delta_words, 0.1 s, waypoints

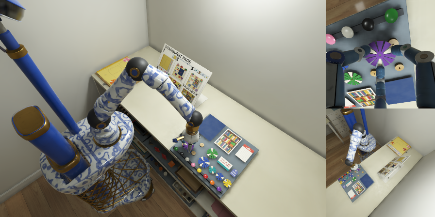R 141 914 460, 1 100 0, 10 0 99, 44, tips 0 -29 146, 26 15 146, -27 15 146. Base. Camera 983, 0 79 62, 100 0 0

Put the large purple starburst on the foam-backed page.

R left 56 down 1 away 55 cw 1 tipleft 1 close 15t500504499i495496498m505498499 B500500500
